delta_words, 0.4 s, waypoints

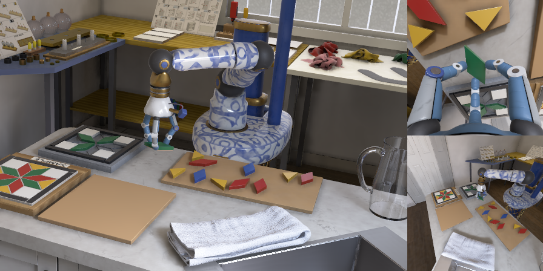R -88 704 1734, 1 100 0, -92 1 -39, 37, tips 0 -25 147, 26 15 147, -21 13 146. Base. Camera 789, 3 36 93, 100 -7 0

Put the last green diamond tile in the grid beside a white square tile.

R left 122 down 5 away 52 cw 26 close 15t500506498i493494497m505497499 B500500500
